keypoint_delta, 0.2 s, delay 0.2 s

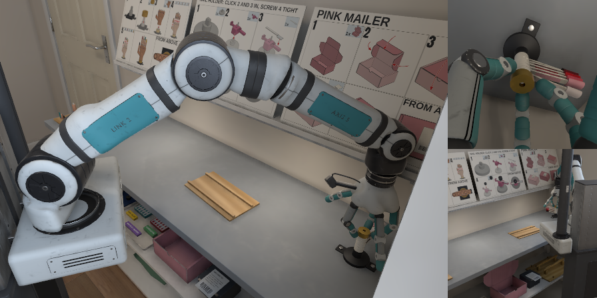R 345 560 587, 1 100 1, 98 -1 21, 32, tips 0 -24 146, 113 -37 129, 15 20 147, -14 19 146, -112 -37 129. Base. Camera 654, 1 50 87, 100 -1 0

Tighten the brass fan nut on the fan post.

R499500501527499464476499533t500501500i500500500m500501499r500500500l501500500 B500500500
